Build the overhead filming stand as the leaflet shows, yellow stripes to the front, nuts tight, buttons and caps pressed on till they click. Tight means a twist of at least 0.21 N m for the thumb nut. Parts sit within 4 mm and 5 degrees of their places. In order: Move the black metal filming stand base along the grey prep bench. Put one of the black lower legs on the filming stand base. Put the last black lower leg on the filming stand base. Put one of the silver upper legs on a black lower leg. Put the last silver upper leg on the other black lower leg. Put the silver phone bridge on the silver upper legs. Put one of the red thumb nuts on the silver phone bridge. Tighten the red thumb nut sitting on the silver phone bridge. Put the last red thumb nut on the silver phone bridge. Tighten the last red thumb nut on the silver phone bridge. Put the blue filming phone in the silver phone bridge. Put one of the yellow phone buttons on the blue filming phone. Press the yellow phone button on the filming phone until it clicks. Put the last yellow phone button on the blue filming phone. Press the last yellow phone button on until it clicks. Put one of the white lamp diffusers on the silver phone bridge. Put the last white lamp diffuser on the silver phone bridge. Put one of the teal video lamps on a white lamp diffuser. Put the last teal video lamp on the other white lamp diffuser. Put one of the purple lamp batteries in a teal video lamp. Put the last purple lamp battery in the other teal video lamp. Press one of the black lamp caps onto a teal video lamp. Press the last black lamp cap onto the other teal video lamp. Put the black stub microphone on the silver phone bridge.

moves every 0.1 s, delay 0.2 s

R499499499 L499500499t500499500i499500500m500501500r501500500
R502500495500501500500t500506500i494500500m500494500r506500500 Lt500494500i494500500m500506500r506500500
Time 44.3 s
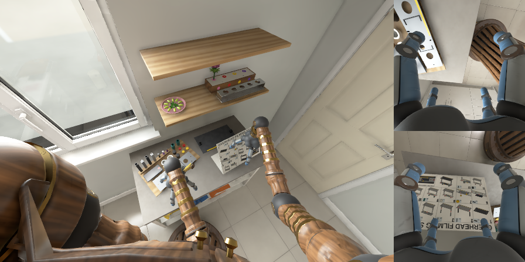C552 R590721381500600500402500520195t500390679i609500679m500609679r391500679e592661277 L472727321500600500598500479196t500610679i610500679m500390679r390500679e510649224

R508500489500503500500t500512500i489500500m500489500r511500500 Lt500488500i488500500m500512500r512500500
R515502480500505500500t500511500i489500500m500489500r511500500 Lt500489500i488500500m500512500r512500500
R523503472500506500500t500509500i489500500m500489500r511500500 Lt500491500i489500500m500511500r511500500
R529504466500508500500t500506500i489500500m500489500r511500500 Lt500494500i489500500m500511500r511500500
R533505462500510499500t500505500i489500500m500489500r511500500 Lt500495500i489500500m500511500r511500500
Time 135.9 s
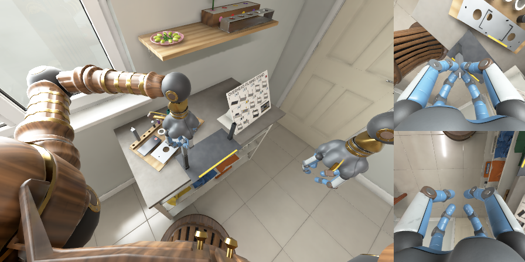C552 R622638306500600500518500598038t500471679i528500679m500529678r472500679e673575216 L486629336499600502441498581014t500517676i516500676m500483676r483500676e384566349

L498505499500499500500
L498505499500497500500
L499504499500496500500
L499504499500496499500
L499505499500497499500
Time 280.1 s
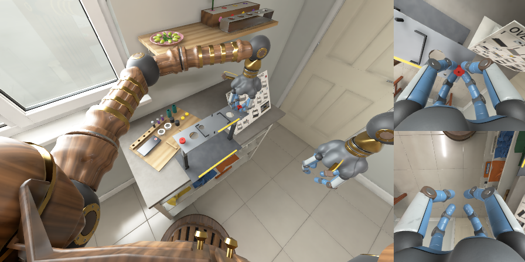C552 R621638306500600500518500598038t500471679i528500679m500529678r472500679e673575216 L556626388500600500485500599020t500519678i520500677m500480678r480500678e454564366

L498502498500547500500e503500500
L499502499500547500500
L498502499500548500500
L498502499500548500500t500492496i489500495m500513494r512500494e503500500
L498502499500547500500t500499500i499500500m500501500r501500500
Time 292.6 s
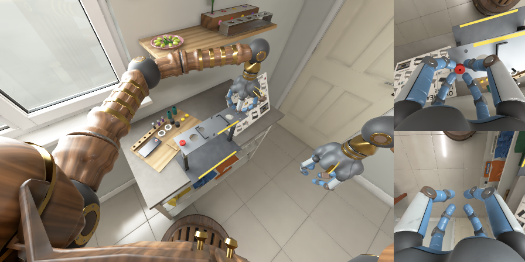C552 R621641306500600500518500598038t500471679i528500679m500529678r472500679e673577215 L556628388499600500470500405031t500527677i524500675m500477676r476500676e454566366

L499497499500453500500t500508505i510499506m499488506r489500506e503500499
L498499499500453500500t500508505i511499506m499487506r488500506
L498500499500454500500t500503501i505500502m500495502r495500502e504500500
L498501499500454500500t500500499i500500499m500500499r500500499
L499498500500454500500t500499499i498500499m500502499r502500499
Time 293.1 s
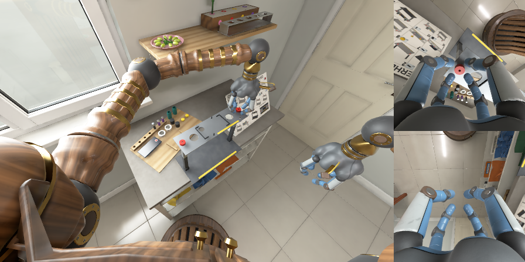C552 R621641306500600500518500598038t500471679i528500679m500529678r472500679e673577215 L556628388500600500555500416043t500531680i531500680m500469680r468500680e454567366

L499498499500454500500e502502499
L498500498500458500500t500495500i496500500m500505500r505500500
L498500498501470500500i495500500r506500500
L498501499501483500500t500495500i495500500m500505500r506500500
Lt500495500i495500500m500505500r506500500
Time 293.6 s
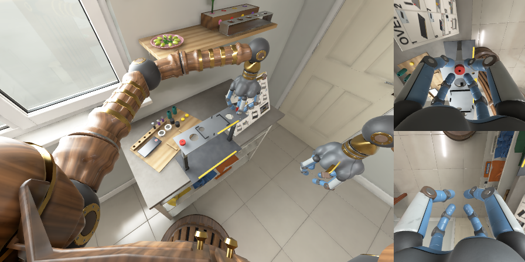C552 R621641306500600500518500598038t500471679i528500679m500529678r472500679e673577215 L556628388500600499599500484037t500528679i528500679m500472679r471500679e454568366

L499499499500499500500t500495500i495500500m500505500r505500500
Lt500497499i496500498m500504498r505500498
Lt500493496i489500494m500511494r511500494
L499500499500502499500r511500493
L499501499500508499500t500494496i490500495m500510495r511500494e500498500
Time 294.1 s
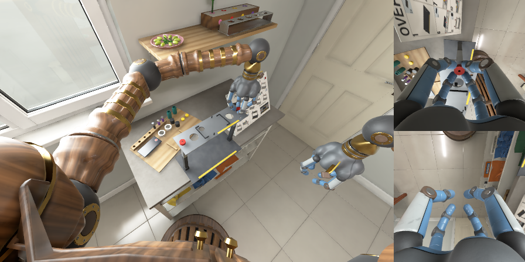C552 R621641306500600500518500598038t500471679i528500679m500529678r472500679e673577215 L556628388499600500600501493024t500522679i522500678m500478678r478500679e454569366

L498502499500519500500t500492496i487500494m500513494r514500493
L498501499500533500500t500491495i486501492m501515492r516500491
L499501499500543500500t500488493i482501490m501518490r520499489e504499500
L498501499500546500500t500486492i480501488m501520488r522499487
L498501499500546500500t500484491i478501487m501523486r525499485e504499500
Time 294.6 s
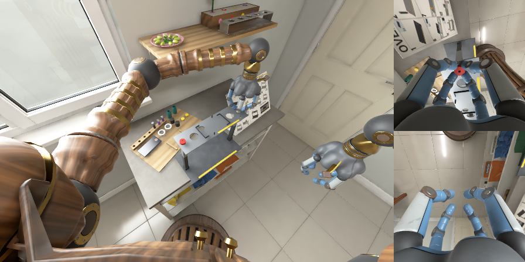C552 R621640306500600500518500598038t500471679i528500679m500529678r472500679e673576215 L556627388500600500586500450021t500520677i520500677m499480677r480500678e454567366

L498501499500547500500i477501486
L498501499500547500500e504498500
L499501499500547500500
L499501499500546500500
L498501499500546500500e503500500
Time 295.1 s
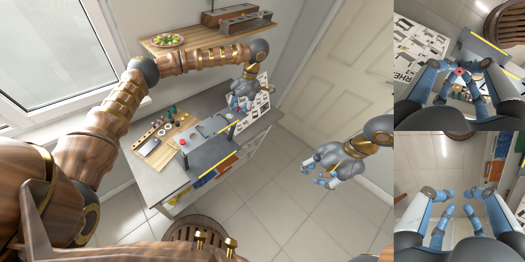C552 R621640306500600500518500598038t500471679i528500679m500529678r472500679e673576216 L556628388500600500524500403020t500520677i519499677m499480677r480500678e454566366

L498501499500547500500
L499501499500547500500e504498500
L499501499500546500500i478502487m502523486r525498485
L498501500500546500500
L498501499500546500500e504499500
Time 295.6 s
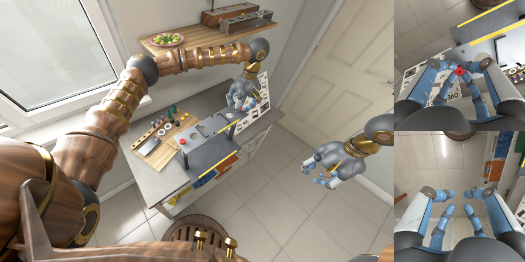C552 R621639306500600500518500598038t500471679i528500679m500529678r472500679e673576216 L556627388500600500440500420020t500520677i519499677m499480677r480500677e454565366

L498501499500546500500
L498501499500547500500
L498501499500547500500e504500500
L499501499500546500500
L499501499500546500500e505498500
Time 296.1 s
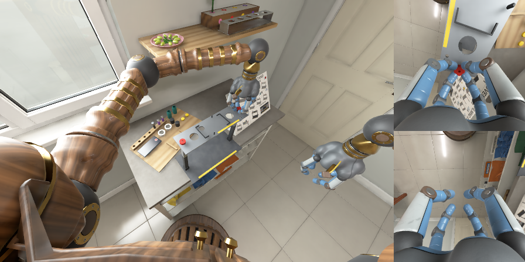C552 R621640306500600500518500598038t500471679i528500679m500529678r472500679e673576216 L556628388500600500400500495020t500520677i520500677m500480677r480500677e454566366

L499501499500546500500
L498501499500546500500
L498501499500546500500e504499500
L498501499501546500500
L499501499501546500500
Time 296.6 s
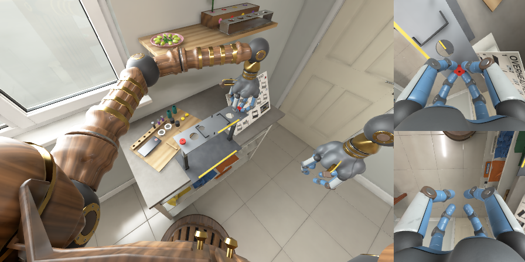C552 R621640306500600500518500598038t500471679i528500679m500529678r472500679e673576216 L556628388500600499433501574020t500520677i520500677m500480677r480500677e454565366

L499501499500547500500e504500500
L499501499500547500500
L498501500500546500500
L498501499500546500500e504500500
L499501499500546500500
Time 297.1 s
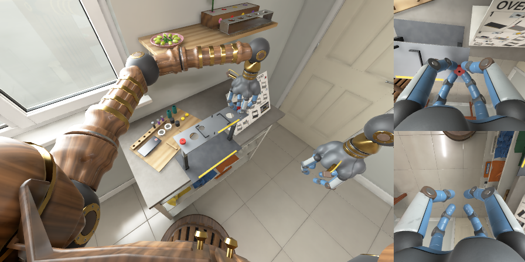C552 R621639306500600500518500598038t500471679i528500679m500529678r472500679e673576216 L556628388500600500515500599020t500520677i520500677m500480677r480500677e454563366

L499501499500546500500
L498501499500546500500t500492496i488501494m501512494r513499493e502500500
L498501499500546500500t500501500i499500500m500501500r501500500
L498501499500539500500i501500500m500499500r499500500
L499501499500521500500t500501500i501500500m500499500r499500500
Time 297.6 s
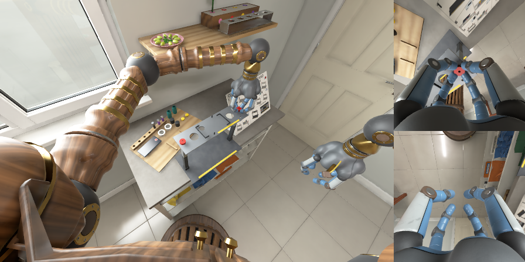C552 R621640306500600500518500598038t500471679i528500679m500529678r472500679e673576216 L556628388500600500590500544021t500520677i520500677m500480677r479500678e454563366

L499501500500506500500t500502499i502500499m500498499r498499499
Lt500503500i502500500m500498500r498500500
Lt500509500i510501500m501490500r490500500
Lt500508501i509500501m501489501r488500501
Lt500507501i508500501m501492501r487500501
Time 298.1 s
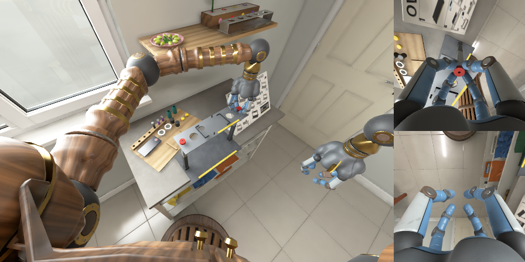C552 R621640306500600500518500598038t500471679i528500679m500529678r472500679e673576215 L556628388499600500597501526028t500524677i523500677m499477677r477500677e454564366

Lt500503501r494500501
Li502500501m500499501r497500501
L498497499500494499500e502497501
L498495498500486499500
L498495499500473500500r501500500
